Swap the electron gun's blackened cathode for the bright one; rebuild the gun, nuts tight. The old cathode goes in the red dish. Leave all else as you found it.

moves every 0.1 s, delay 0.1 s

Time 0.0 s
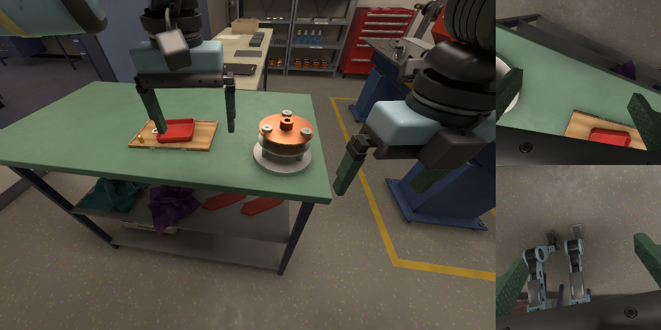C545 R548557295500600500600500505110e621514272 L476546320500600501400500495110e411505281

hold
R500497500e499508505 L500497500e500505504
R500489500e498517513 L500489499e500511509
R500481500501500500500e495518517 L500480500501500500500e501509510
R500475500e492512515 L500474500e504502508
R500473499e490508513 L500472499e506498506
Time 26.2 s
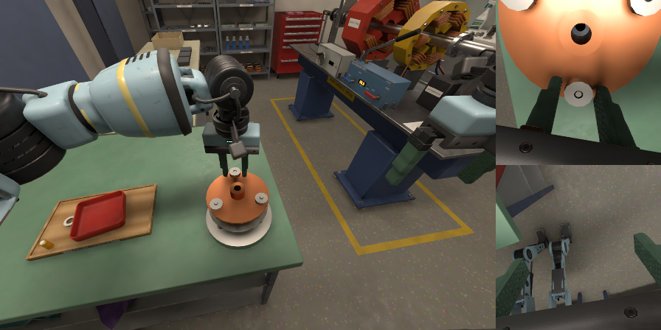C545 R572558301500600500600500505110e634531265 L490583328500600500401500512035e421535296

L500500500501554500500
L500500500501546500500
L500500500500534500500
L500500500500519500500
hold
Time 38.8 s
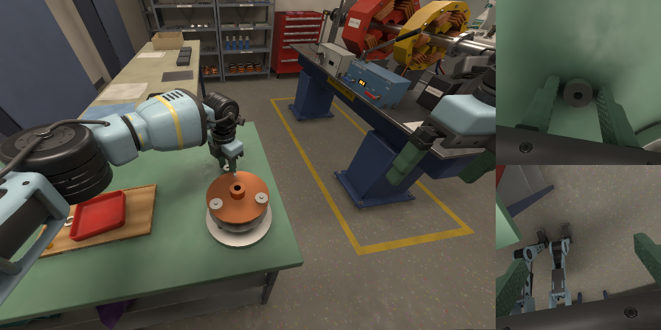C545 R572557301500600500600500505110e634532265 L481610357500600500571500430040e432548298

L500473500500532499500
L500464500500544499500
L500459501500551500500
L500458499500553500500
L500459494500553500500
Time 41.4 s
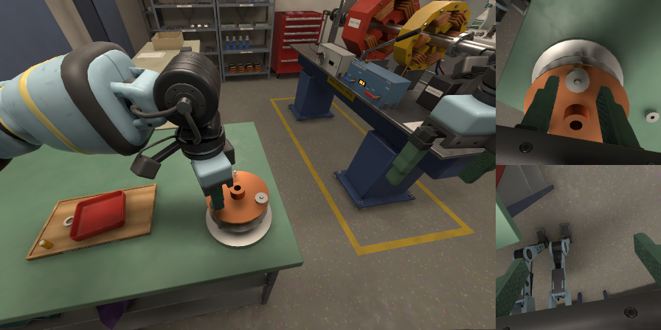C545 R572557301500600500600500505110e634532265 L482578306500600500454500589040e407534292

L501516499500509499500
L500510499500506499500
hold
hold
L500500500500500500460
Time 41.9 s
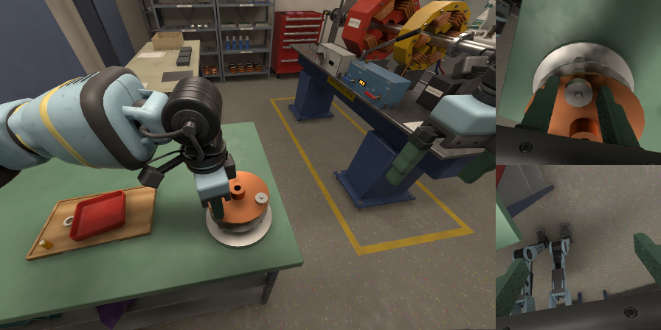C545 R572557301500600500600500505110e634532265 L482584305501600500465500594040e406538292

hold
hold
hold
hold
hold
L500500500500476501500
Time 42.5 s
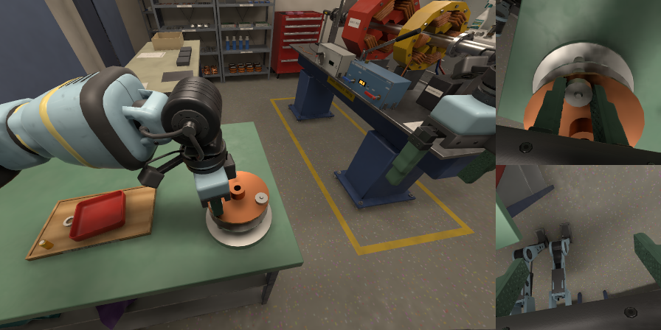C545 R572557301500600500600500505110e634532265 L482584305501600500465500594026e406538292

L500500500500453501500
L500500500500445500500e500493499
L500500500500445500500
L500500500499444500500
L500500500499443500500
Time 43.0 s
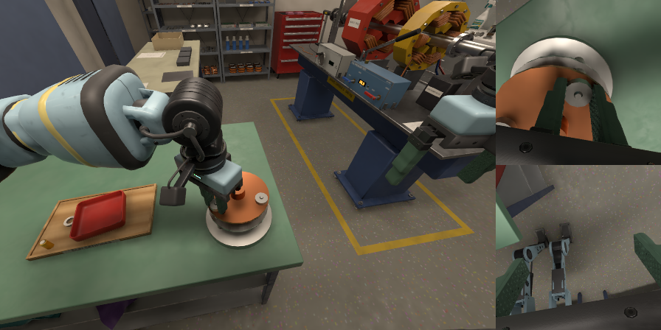C545 R572558301500600500600500505110e634532265 L482584305500600500411500545025e406536292

L500500500499444501500e499492499
L500500500499444501500
L500500500500444501500
L500500500500444501500
L500500500500444501500
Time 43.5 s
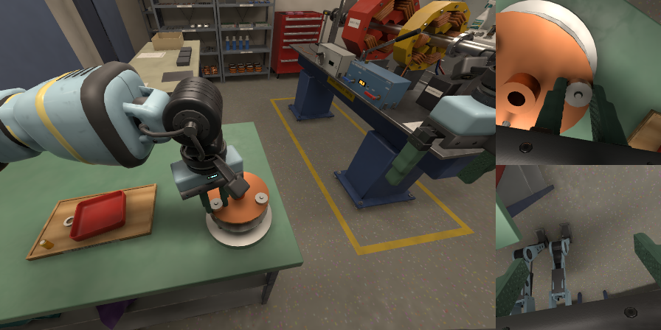C545 R572558301500600500600500505110e634532265 L482584305500600500416500445025e406533291

L500500500499444501500e500492499
L499500500499444501500
L499500500499444501500
L499500500499444501500
L499500500499444501500e502492499
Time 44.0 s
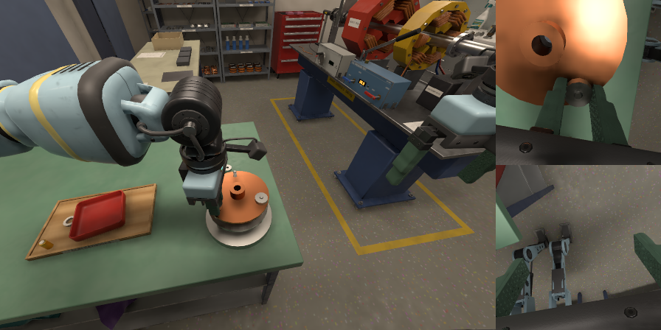C545 R572557301500600500600500505110e634532265 L482584305501600500505500400025e406530291

L500500500499444501500
L500500500499444501500
L499500500499444501500e500489498
L499500500499444500500
L500500499499444500500
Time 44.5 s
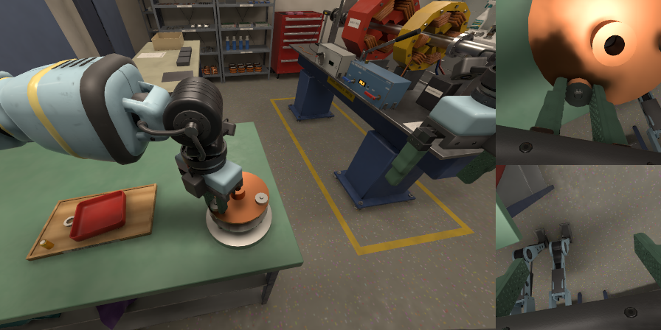C545 R572558301500600500600500505110e634532265 L482584306500600500589500453025e407526290

L500500499499444501500
L500500499499444501500
L500500499499444500500e501489497
L500500499499444500500
L500500499499446501500
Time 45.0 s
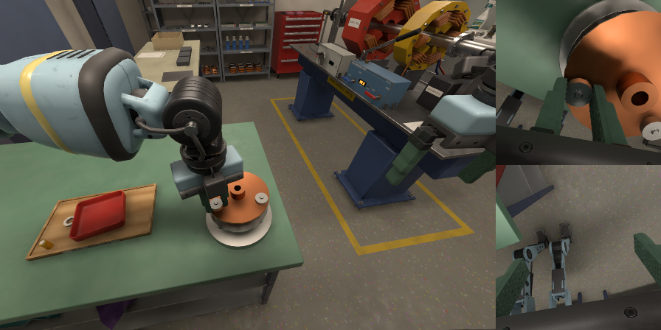C545 R572558301500600500600500505110e634532265 L482584305500600501585499553025e407521289

L500500500499455501500
L500500500499466501510
L500500500499480500500
hold
hold
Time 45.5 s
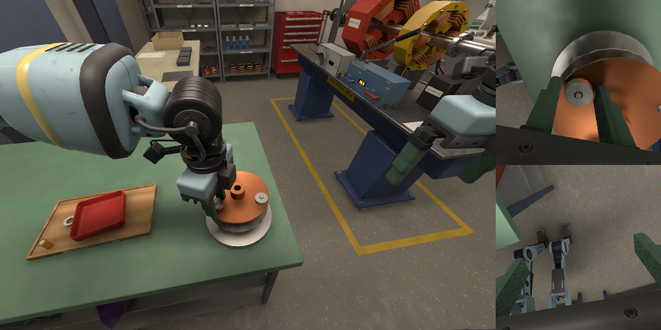C545 R572558301500600500600500505110e634532265 L482584306501600500528500596035e408518288

hold
hold
L500500500500523500500
L500500500500546500500e500506502
L500500500501556500500
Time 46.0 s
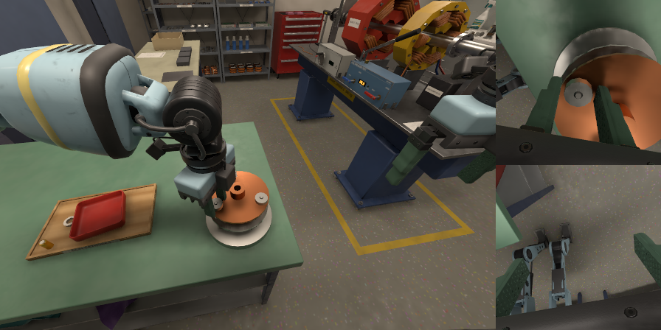C545 R572558301500600500600500505110e634532265 L482584305500600500548500588035e408519288

L500500500501556499500
L500500500500556499500
L500500500500556500500e500507502
L500500500501556500500
L500500500501556499500
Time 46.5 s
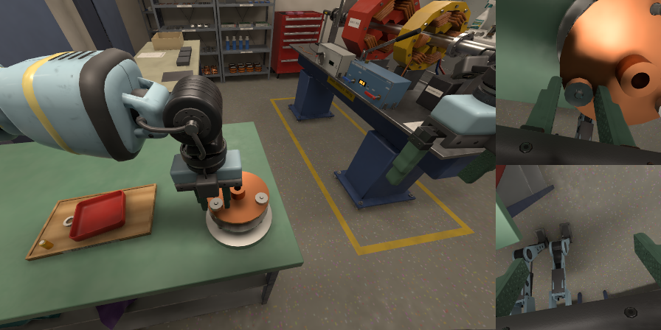C545 R572557301500600500600500505110e634532265 L482584305500600500600500502035e407523290

L500500500500556499500
L500500500500556500500e501507502
L500500500500556500500
L500500500500555499500
L500500500500555499500e500506501
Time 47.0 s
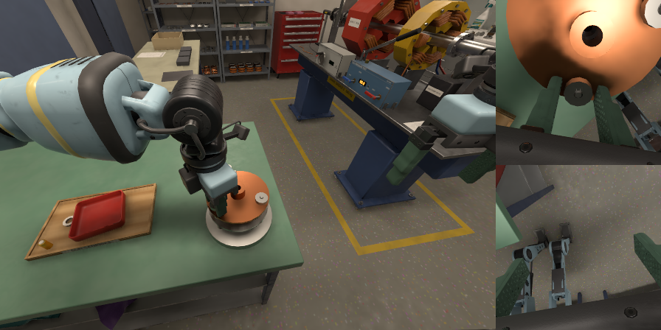C545 R572557301500600500600500505110e634531265 L482583305500600500552500415035e407527290

L500500500501556499500
L500500500501556499500
L500501500500556500500
L500500500500556500500e501504501
L500500500500556500500
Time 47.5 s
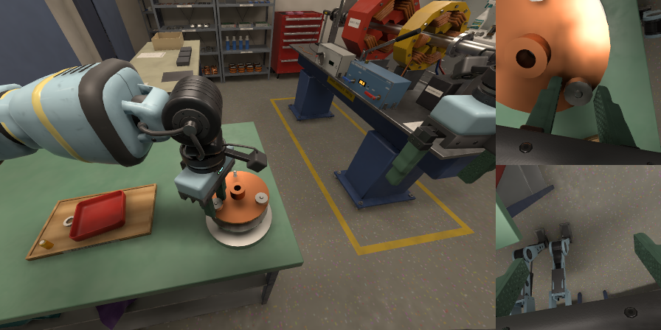C545 R572558301500600500600500505110e634532265 L482584305500600500453500412035e406532291

L500499500501556499500
L500500500500556499500
L500501500500556500500e501505501
L500500500501556500500
L500500500501556500500
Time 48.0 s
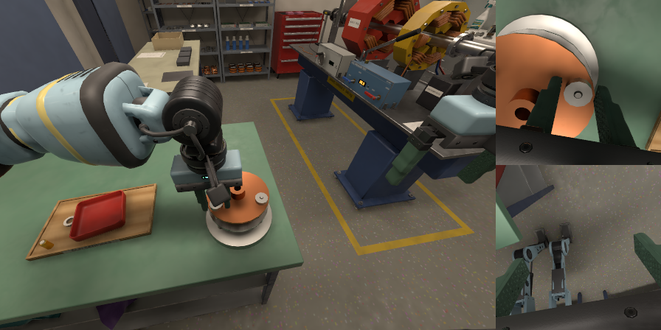C545 R572558301500600500600500505110e634532265 L482584305500600500400500496035e406535292

L500500500500556500500e501504501
L500500500500556499500
L500500500500554499500
L500500500500545500500
L500500500500534500500e501500500
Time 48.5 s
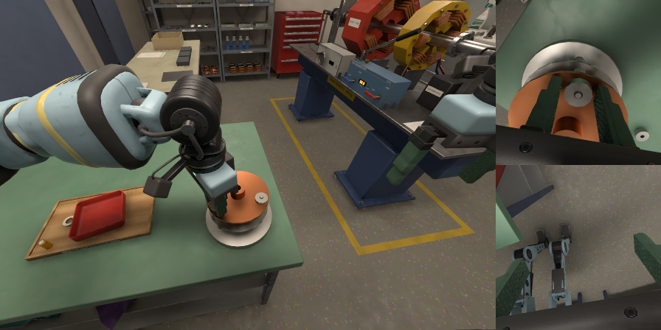C545 R572557301500600500600500505110e634531265 L482584305501600500444500583035e406538292

L500500500500519500500
hold
L500501500
L500500500500500500465
hold
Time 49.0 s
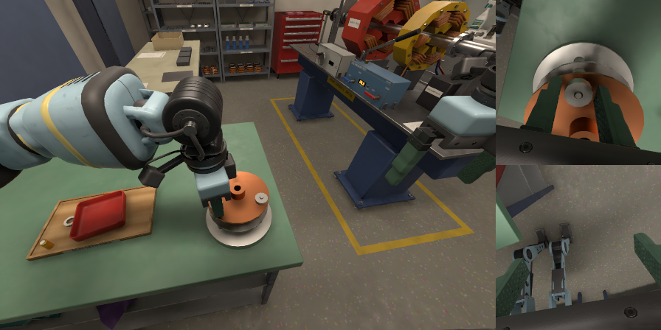C545 R572558301500600500600500505110e634532265 L482584305500600500465500594035e407538292

hold
hold
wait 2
L500500500500477500500
L500500500500453500500
L500500500500445501500
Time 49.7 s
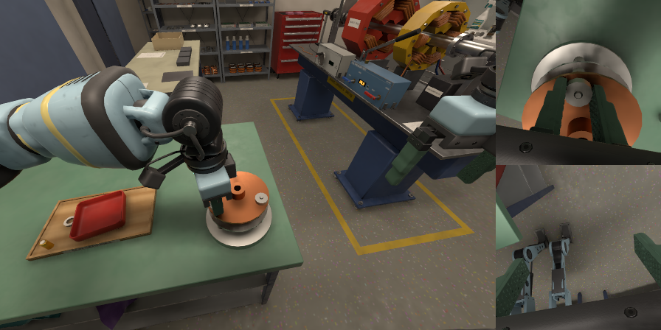C545 R572558301500600500600500505110e634532265 L482584305500600500444500583025e406538292

L500500500500444501500e501493500
L500500500499444501500
L500500500499444501500
L500500500500444501500e500493499
L500500500500444501500
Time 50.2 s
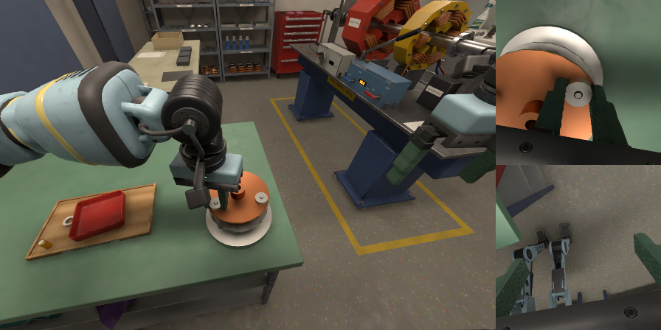C545 R572557301500600500600500505110e634531265 L482584305500600500400500494025e406534291

L500500500500444501500
L500500500499444501500e499493499
L500500500499444501500
L500500500499444501500
L500500500499444501500
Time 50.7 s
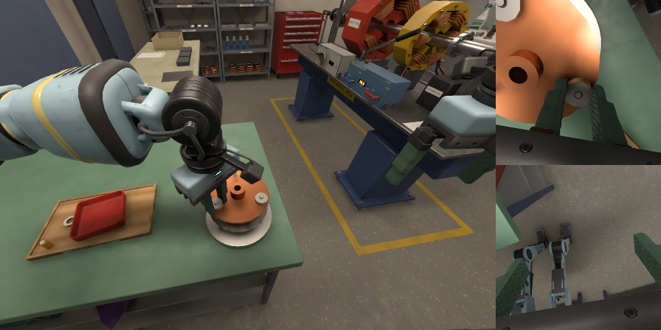C545 R572558301500600500600500505110e634532265 L482584306500600500446501416025e406532291

L500500500499444501500e500493499
L500500500499444501500
L500500500499444500500
L500500500499444500500e499491498
L500500500499444500500
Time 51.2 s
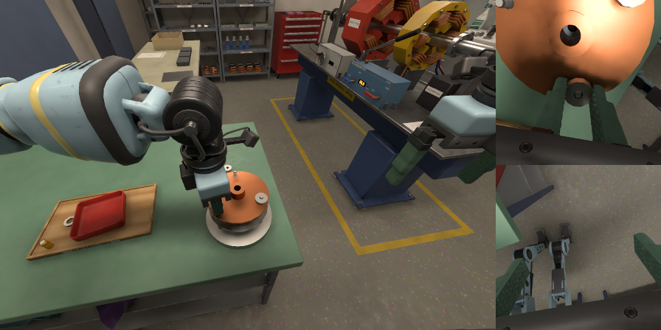C545 R572558301500600500600500505110e634532265 L482584306500600501554500416025e406528291

L500500500499444500500
L500500500499444500500
L500500500499444500500e501491499
L500500500499444501500
L500500500499443501500
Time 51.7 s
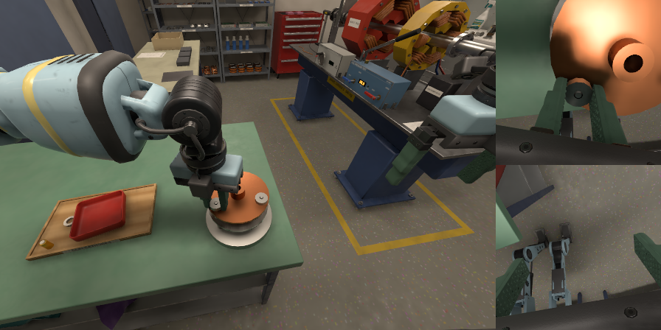C545 R572558301500600500600500505110e634532265 L482584306500600501600500493025e407524290

L500500500499444500500e503491498
L500500500499444501500
L500500500499446501500
L500500500499454501500
L500500500499466501510
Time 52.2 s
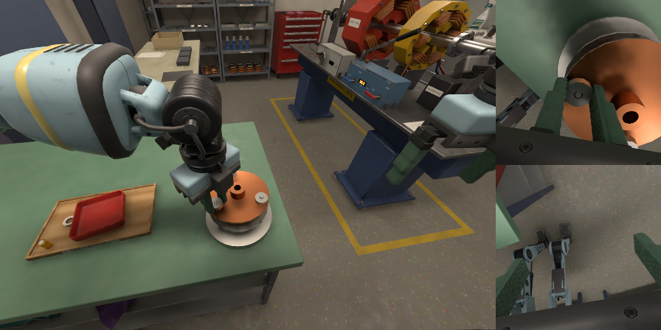C545 R572557301500600500600500505110e634531265 L482583305500600500556499583025e407519288

L500500500499481500500
hold
hold
hold
hold
L500500500500523500500e501499500
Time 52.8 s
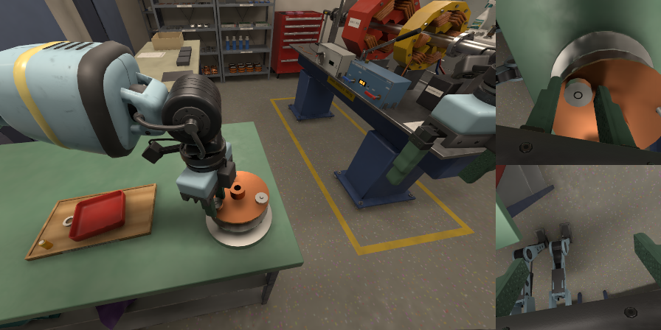C545 R572557301500600500600500505110e634531265 L482583305501600500527500596035e408518288

L500500500501546500500
L500500500501555500500
L500500500500556500500
L500500500500556499500
L500500500500556499500
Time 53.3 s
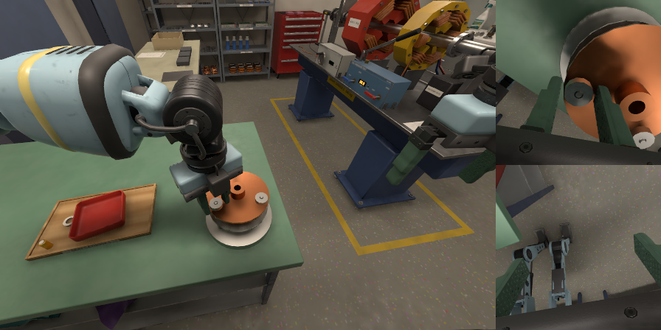C545 R572557301500600500600500505110e634531265 L482583305500600500585500552035e407521289

L500500500500556499500e499507502
L500500500501556500500
L500500500501556499500
L500501500500556499500
L499500500500555500500e500505501
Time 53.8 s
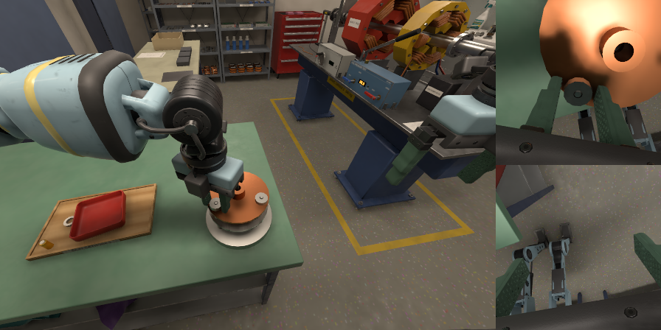C545 R572558301500600500600500505110e634532265 L482584305500600500588500452035e407526290

L500500500501555500500
L501500500501556499500
L500500500500556499500
L499500500500556500500
L500500500500556500500e500504501
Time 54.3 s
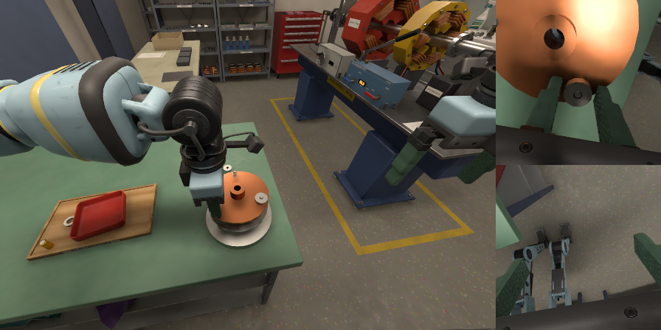C545 R572558301500600500600500505110e634532265 L482584305500600500504500400035e406531291

L500501500500556500500
L500500500500556499500
L500500500500556499500
L500500500501556500500e501504501
L501500500501556500500
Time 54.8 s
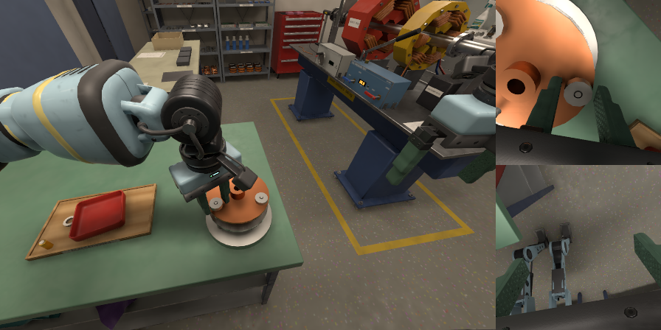C545 R572557301500600500600500505110e634532265 L482584305500600500411500455035e406534292

L500500500500556499500
L500500500500556499500e500504500
L500500501500556500500
L500500500500556500500
L500501500500554500500
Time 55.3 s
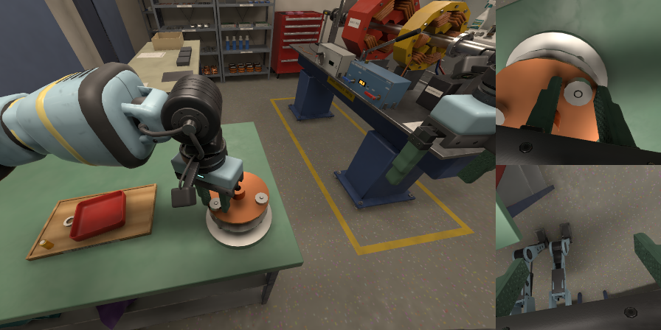C545 R572558301500600500600500505110e634532265 L482584306500600500411500546035e407537292

L500500500501545499500
L500500500501534499500e500500500
L500500500500519500500
hold
L500499500500501500500
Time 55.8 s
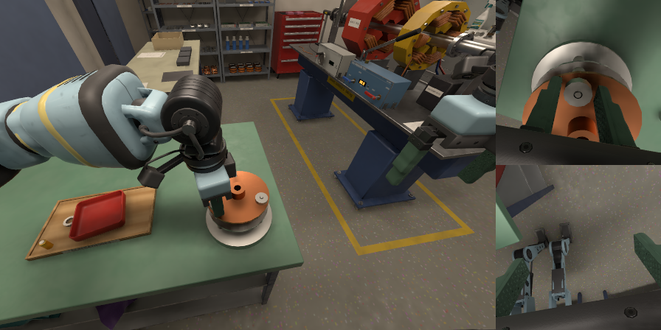C545 R572557301500600500600500505110e634532265 L482584305500600500463500593035e407538292

L500500500500500500465
hold
hold
hold
hold
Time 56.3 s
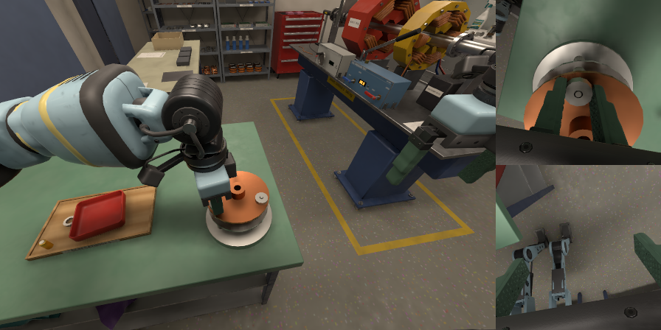C545 R572557301500600500600500505110e634531265 L482583305500600500464500593025e407538292

hold
L500500500500477500500
L500500500500454501500
L500500500500445501500
L500500500500444501500e499493499
L500500500499444500500
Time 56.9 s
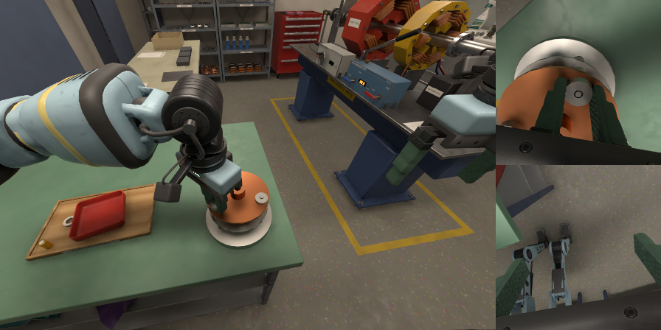C545 R572557301500600500600500505110e634532265 L482583305500600500415500553025e407537292

L500500500499444500500
L500500500499444501500
L500500500499444501500e499492499
L500500500500444500500
L500500500500444501500
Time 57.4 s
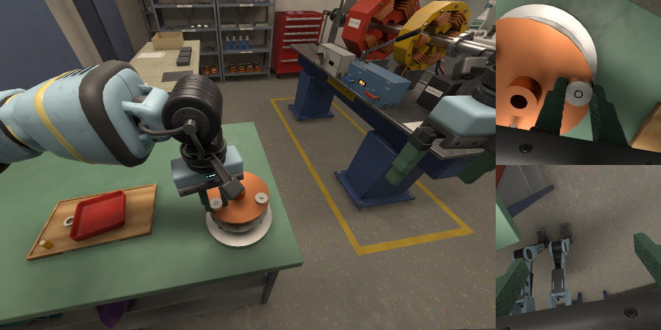C545 R572558301500600500600500505110e634532265 L482584306501600500417501445025e406533291

L500500500499444501500
L500500500499444501500e500492499
L500500500499444501500
L500500500499444501500
L500500500499444501500
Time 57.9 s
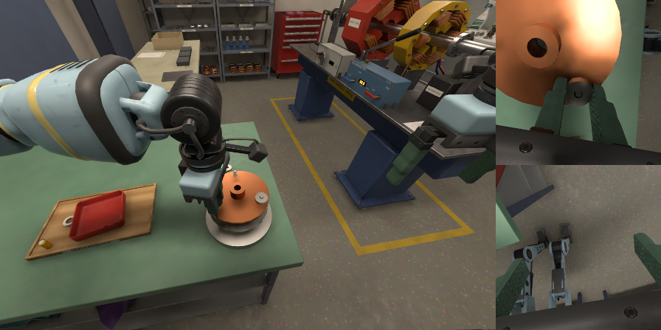C545 R572557301500600500600500505110e634531265 L482583305500600500495500400025e406530291

L500500500499444501500
L500500500499444500500e501490498
L500500500499444500500
L500500500499444501500
L500500500499444501500
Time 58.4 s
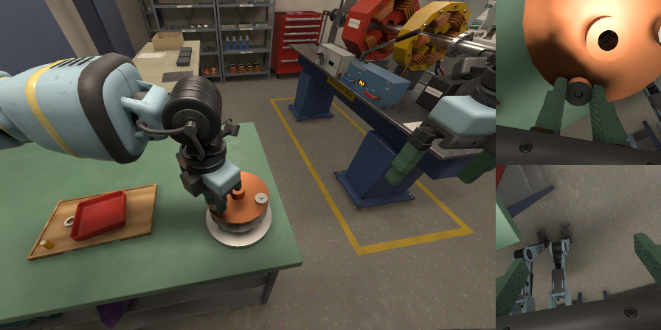C545 R572558301500600500600500505110e634532265 L482584306500600500584500445025e406527290

L500500500499444500500
L500500500500444500500e501489498
L500500500499443501500
L500500500499444501500
L500500500499444501500
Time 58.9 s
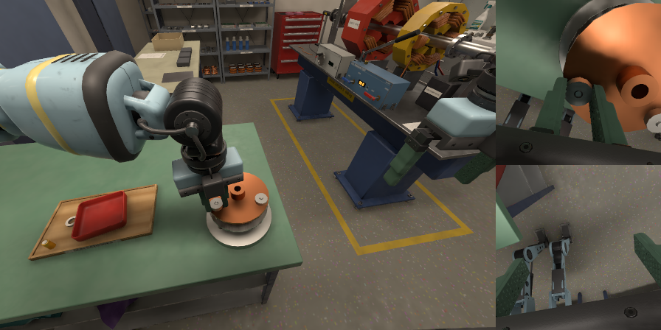C545 R572559302500600500600500505110e634532266 L482585306500600500589500545025e407523290

L500500500500446501500e502488497
L500500500499454501500
L500500500499466501510
L499500500500481501500
hold
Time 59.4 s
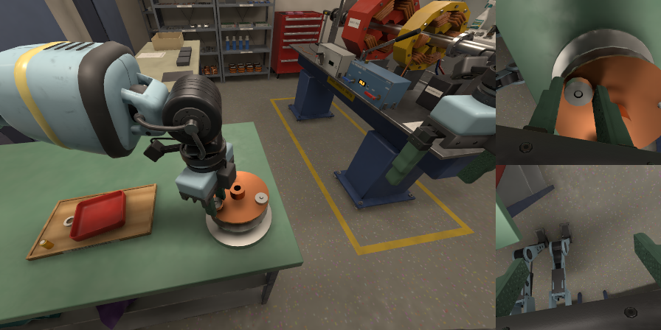C545 R572558301500600500600500505110e634532265 L482583306500600500529500596035e408518288

L500500500
hold
hold
hold
L500500500500523500500
L500500500500546499500
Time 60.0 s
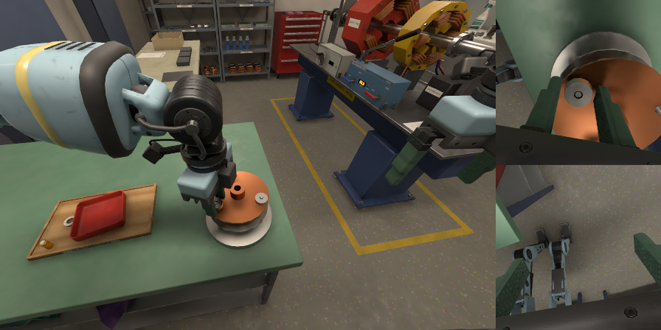C545 R572558301500600500600500505110e634532265 L482584306500600500531500595035e408518288

L500500500500555499500
L500500500500556500500e498508502
L500500500500556500500
L500500500500556499500
L500500500500556499500e498508502
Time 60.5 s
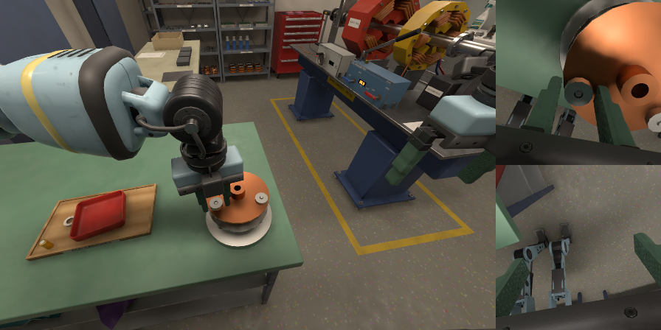C545 R572558301500600500600500505110e634532265 L482583305500600500597500524035e407523289

L500500500501556499500
L500500500501556499500
L500501500500556500500
L500500500500556500500e500504501
L500500500501556499500
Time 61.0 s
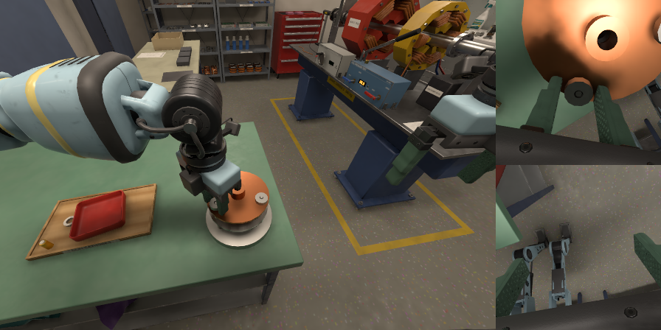C545 R572557301500600500600500505110e634532265 L482584305500600500569500428035e406528290

L500500500501556499500
L500501500500556500500
L500500501500556500500
L500500500500556499500e500506501
L500500500500555499500
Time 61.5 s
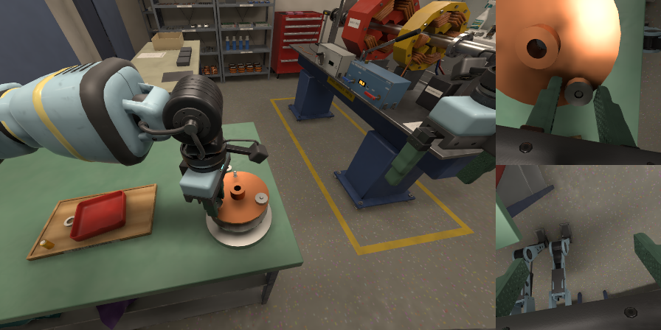C545 R572558301500600500600500505110e634532265 L482584306500600500473500404035e406532291

L500499500501556499500
L500500500501556500500e501504501
L500501500500556500500
L501500500500556500500
L500500500500556499500
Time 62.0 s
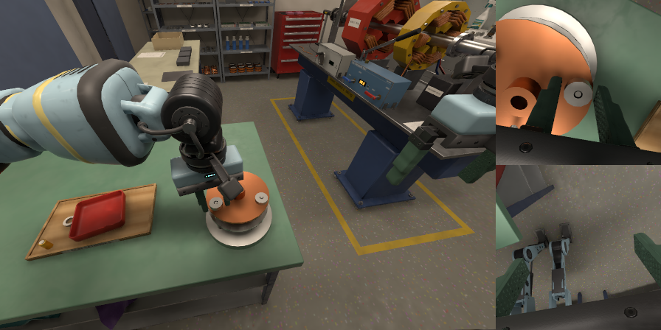C545 R572557301500600500600500505110e634531265 L482583305500600500403500475035e406534291

L500500500500556500500e499502500
L500500500501555500500
L500500500501555499500
L500501500500554499500
L500500500500546500500
